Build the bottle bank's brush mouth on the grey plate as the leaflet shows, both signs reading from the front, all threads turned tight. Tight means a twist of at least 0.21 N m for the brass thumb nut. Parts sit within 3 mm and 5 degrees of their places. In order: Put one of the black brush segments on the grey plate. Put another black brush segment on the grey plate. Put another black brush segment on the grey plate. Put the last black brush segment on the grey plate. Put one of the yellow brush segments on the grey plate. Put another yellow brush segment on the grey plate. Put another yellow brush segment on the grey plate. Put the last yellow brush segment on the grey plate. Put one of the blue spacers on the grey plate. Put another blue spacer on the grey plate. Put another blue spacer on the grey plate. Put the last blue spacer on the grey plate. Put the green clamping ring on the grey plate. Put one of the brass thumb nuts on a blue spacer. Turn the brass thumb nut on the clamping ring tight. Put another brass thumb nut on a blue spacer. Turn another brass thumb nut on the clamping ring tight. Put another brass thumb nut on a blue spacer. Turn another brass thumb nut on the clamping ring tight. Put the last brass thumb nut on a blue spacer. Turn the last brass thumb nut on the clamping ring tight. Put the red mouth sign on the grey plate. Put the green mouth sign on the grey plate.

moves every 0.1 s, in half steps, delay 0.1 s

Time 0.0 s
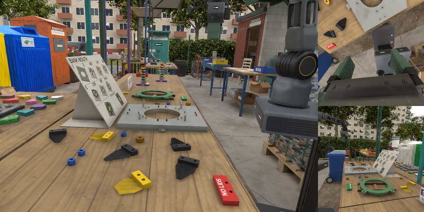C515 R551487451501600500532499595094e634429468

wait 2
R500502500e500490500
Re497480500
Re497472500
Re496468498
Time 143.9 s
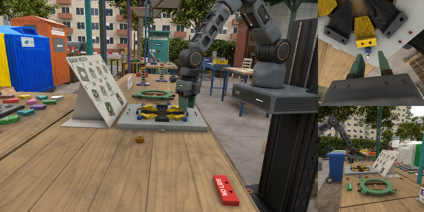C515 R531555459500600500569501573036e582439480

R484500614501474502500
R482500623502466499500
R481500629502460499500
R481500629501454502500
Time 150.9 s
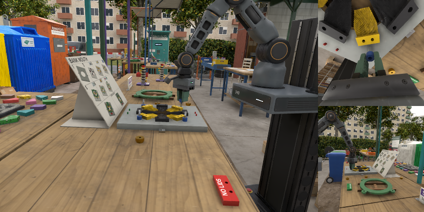C515 R533558501500600500431500572018e580437501

R500510500
R500510500
R500510500
R500510500
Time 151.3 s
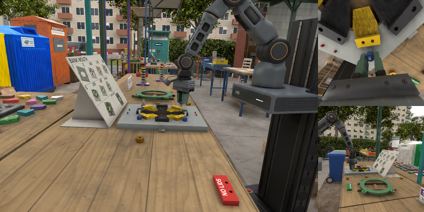C515 R533561501500600500431500572018e578438501

R500512500
R500512500
R500510500
R500510500
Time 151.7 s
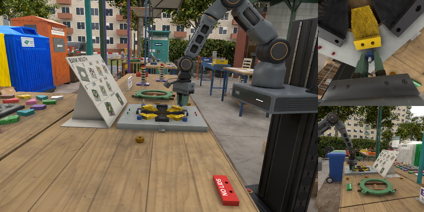C515 R533563501500600500431500572018e577440501

R500510500
R500512500
R500512500
R500510500
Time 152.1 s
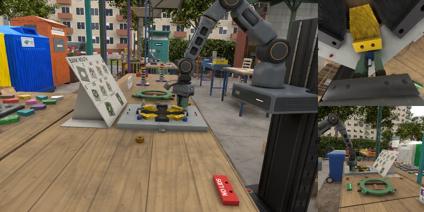C515 R533566501500600500431500572018e575442501

R500508500
hold
hold
R500500500
hold
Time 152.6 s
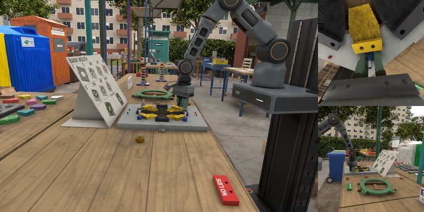C515 R533566501500600500431500572018e575442501

hold
hold
R500500500500500500510
R500500500500500500509
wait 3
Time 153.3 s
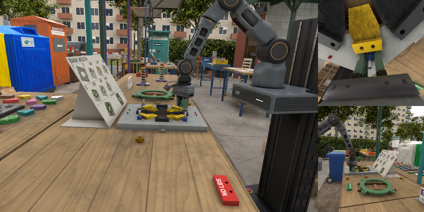C515 R533566501500600500431500572027e575442501

hold
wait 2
R500484500
R500464500500500500525
R502432506
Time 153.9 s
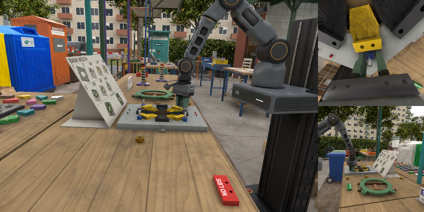C515 R533561501500600500431500572027e577439501

R507412518500498500500
R515426545500494500500
R518456574500490500500
R520482604499484498500
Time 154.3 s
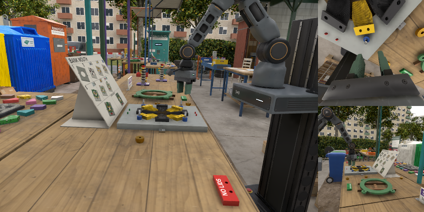C515 R536547510499600499428500569045e588430506

R517494625502476499500
R509500634502468499500
R501500636502462499500
R488500637503460500500
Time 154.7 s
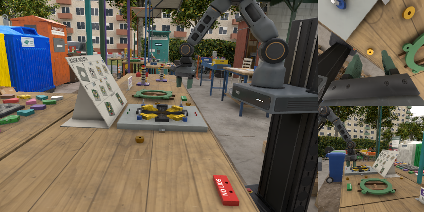C515 R538547539500600499414501551052e589432519

R475500634501460502500
R463502632502464499500
R453504627502470499500
R450512614501476502500
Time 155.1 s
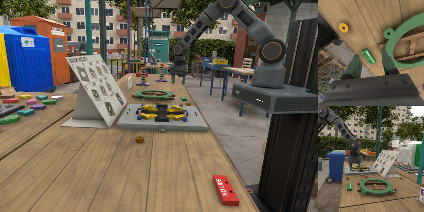C515 R529547570500600499403501524052e585441533

R453526593501484502500
R464550562503492500500
R476568534503496500500
R488558513
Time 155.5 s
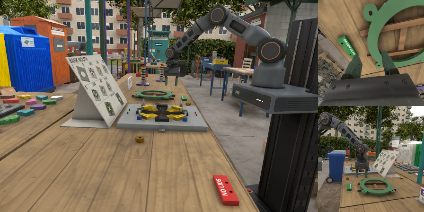C515 R523556582501600499402501518052e578456542

R497534503
R500516500
R499510498
hold
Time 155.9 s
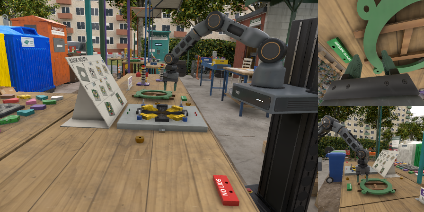C515 R522562582500600500402500518052e577459543

hold
hold
R500500500
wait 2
R502508499
R502518499
R500526497
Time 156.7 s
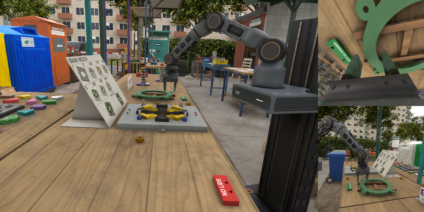C515 R522563582500600500402500518052e576460543

R499530498
R500526500
R500516500
R500508500
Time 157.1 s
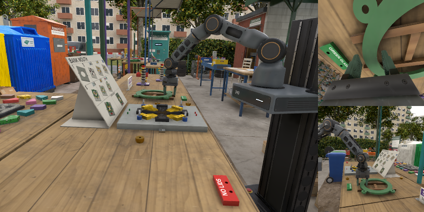C515 R522569582500600500402500518052e575464544

hold
hold
R500498500500500500471
R500500500
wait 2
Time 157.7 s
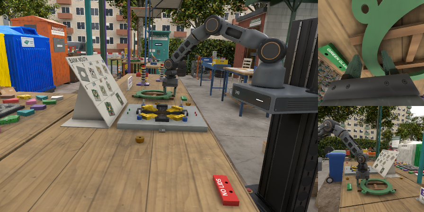C515 R522569582500600500402500518049e575464544

hold
hold
hold
hold
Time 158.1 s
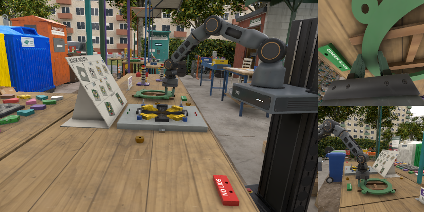C515 R522569582500600500402500518034e575464544

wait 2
R502482499
R500460494
R500432479
R505414456500498503500
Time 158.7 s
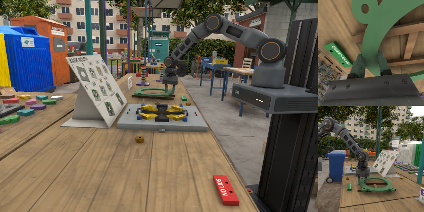C515 R522562580501600500402501518034e577458542

R507432425
R510466394500498500500
R511490377500496500500
R512496369498494501500
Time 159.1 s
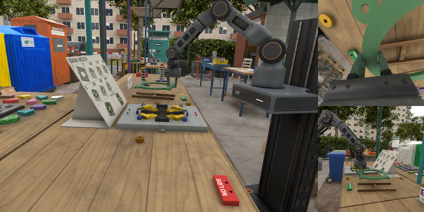C515 R525552559501600500401501516034e580444530

R513498365498492501500
R513500365500492503500
R513500365500492503500
R513498365498490501500
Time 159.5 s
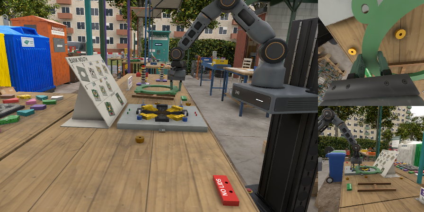C515 R528552529501600500400501510034e581437515

R512498363498490501500
R512500363498492501500
R512500366498494501500
R513498368498496501500
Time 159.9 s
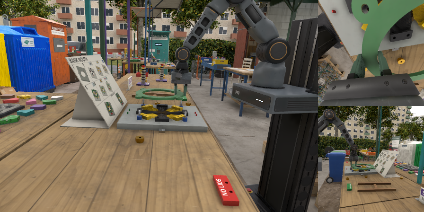C515 R531552500501600500400501504034e583434501

R511500380498496501500
R510502397
R506506430
R502508462
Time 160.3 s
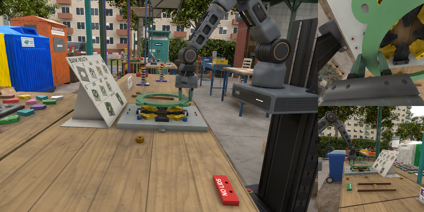C515 R534553478502600500400502502034e583435490

R500506484
R499504496
R499500498498498504500
hold
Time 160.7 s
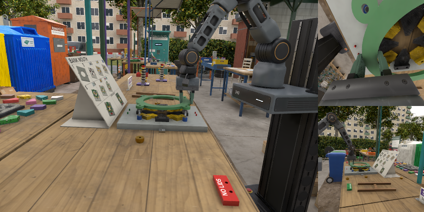C515 R534554476501600499400501501034e583436489

hold
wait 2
R498500501501502504500
R498504501
R500508500503500503500
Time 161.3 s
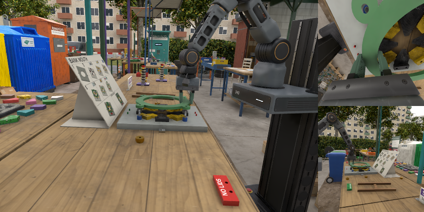C515 R533554476500600499400500502034e583436489

R499508498
R497508500
R498508501
R500508500
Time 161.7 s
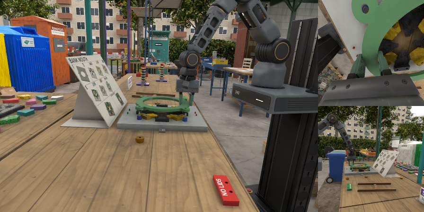C515 R533557476500600500400500502034e581437488

R500506500
R500506500
R498508501
R500508500
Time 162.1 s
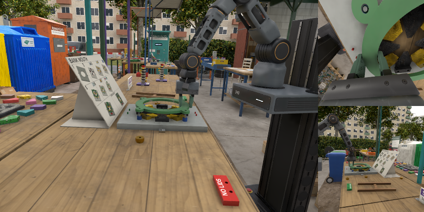C515 R533559476500600500400500502034e580439488

R500508500
R500508500
R498508501
R498506501
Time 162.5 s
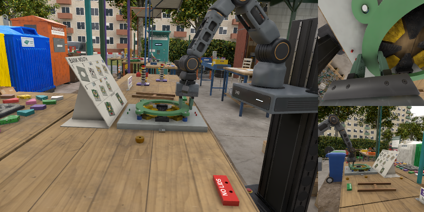C515 R533561476500600500400500502034e579440488

R500506500
R500508500
R500508500
R500506500
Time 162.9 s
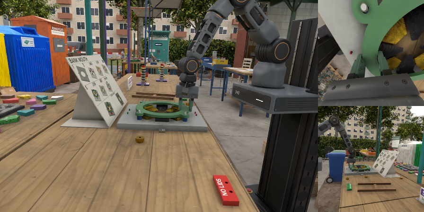C515 R533563476500600500400500502034e578441487

hold
hold
R500498500
hold
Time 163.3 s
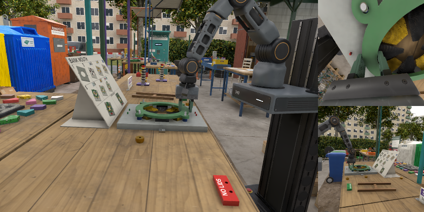C515 R534564476500600500400500502034e577441487

hold
hold
R500500500500500500510
R500500500500500500507
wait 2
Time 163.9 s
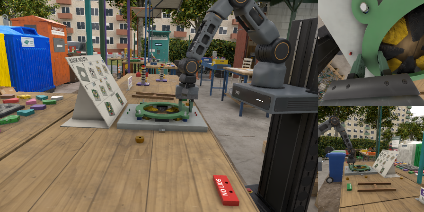C515 R534564476500600500400500502034e577441487

hold
hold
hold
hold
R498488501
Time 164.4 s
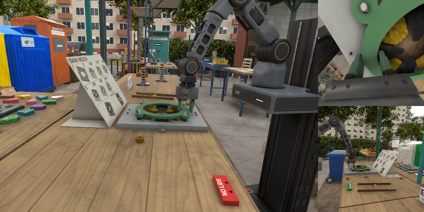C515 R534564476500600500400500502041e577441487

R499472498500500500505
R500454497
R499446490
R499462472500496500500
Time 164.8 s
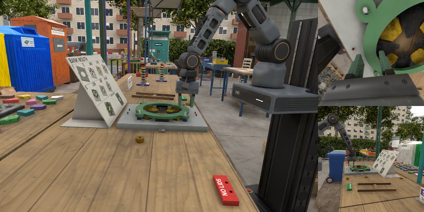C515 R533555475500600500400500502046e583436488

R500486448500490500500
R496498422500486500500
R496500406500482500500
R497500413500484500500
